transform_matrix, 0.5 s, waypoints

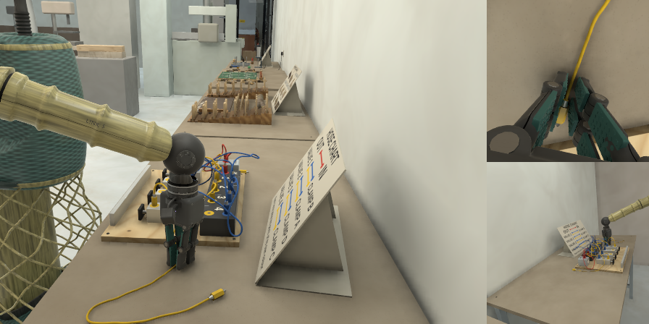R 817 -350 20, -2 -6 -100, -98 17 1, 13. Base. Camera 1201 -1001 501, -33 88 -33, 93 36 3
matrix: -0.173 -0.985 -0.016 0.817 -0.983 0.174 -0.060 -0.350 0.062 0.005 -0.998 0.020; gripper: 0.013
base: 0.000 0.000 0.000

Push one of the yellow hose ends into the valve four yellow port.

matrix: 0.183 -0.981 0.058 0.846 -0.941 -0.192 -0.279 -0.336 0.285 -0.003 -0.958 0.089; gripper: 0.007
